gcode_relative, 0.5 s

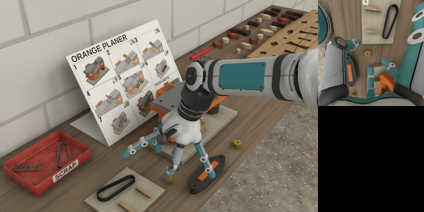R 647 -148 99, 27 18 -95, 64 -77 3, 72, tips 0 -51 147, 112 -37 129, 22 31 147, -25 34 147, -113 -37 129. Base. Camera 237 390 698, 53 -65 -54, -78 -63 0

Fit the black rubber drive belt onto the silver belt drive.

G91 G1 X76.9 Y78.0 Z-2.6 A-9.9 B11.7 C29.0 S44.8
M100 (thumb) 0.0 13.6 -2.7
M100 (index) -0.1 0.0 1.1
M100 (middle) -4.3 -5.1 -2.7
M100 (ring) 6.0 -8.9 -2.6
M100 (little) 1.0 0.0 0.9
